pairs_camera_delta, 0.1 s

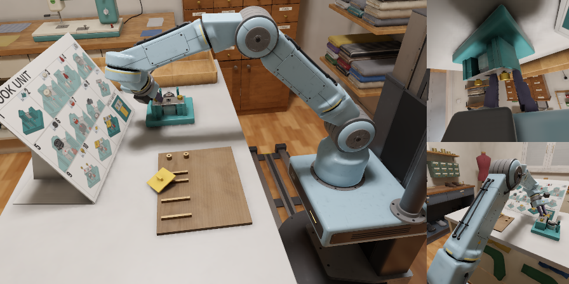R -166 -131 966, 28 27 92, -91 -23 35, 24. Camera 542, -3 -81 -59

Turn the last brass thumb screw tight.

position x=+1 y=-2 z=+2 rotation rx=-11.3 ry=-4.1 rz=+2.7
